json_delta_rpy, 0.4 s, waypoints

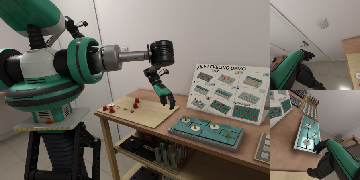R 273 -505 956, -1 -4 -100, -77 -64 3, 54, tips 15 12 124, 24 81 125, 6 81 125, -10 40 66, -22 39 60. L 548 60 1294, 0 0 -100, -100 0 0, 96, tips 15 12 123, 21 -106 124, 4 -106 125, -13 -107 122, -28 -104 102. Base. Camera -705 -555 1412, 92 21 -33, 18 -97 -13

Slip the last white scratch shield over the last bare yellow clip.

{"right": {"position": {"x": 65.5, "y": 118.6, "z": -0.5}, "rotation": {"roll": 0.6, "pitch": 0.4, "yaw": -29.0}, "grip": 0.56, "thumb": {"thumb_x": 0.2, "thumb_y": 0.3, "thumb_z": 0.0}, "index": {"index_x": -0.3, "index_y": -0.3, "index_z": 0.2}, "middle": {"middle_x": 0.0, "middle_y": 0.1, "middle_z": 0.0}, "ring": {"ring_x": -0.4, "ring_y": 0.0, "ring_z": -0.4}, "little": {"little_x": 0.2, "little_y": 0.0, "little_z": 0.1}}, "left": {"position": {"x": -0.1, "y": 0.1, "z": 0.4}}, "base": {"forward": 0.2, "left": 0.1, "turn_left": 0.0}}
